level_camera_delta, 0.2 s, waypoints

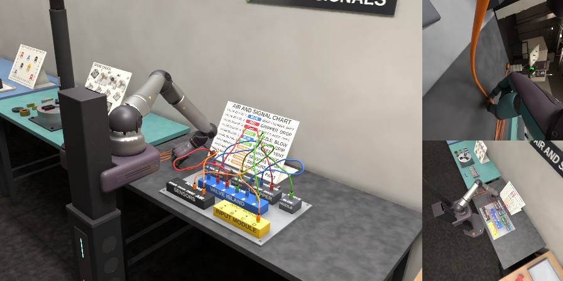R -147 912 1796, -37 83 42, -75 -1 -66, 0, tips 15 37 124, 16 60 125, 7 44 69, -9 40 60, -21 39 55. Base. Camera 1726, 1 40 92, 100 -2 0

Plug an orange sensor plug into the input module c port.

R500501500500500500501t502516494i503483494m500500497r500500498l500500499 B500500500
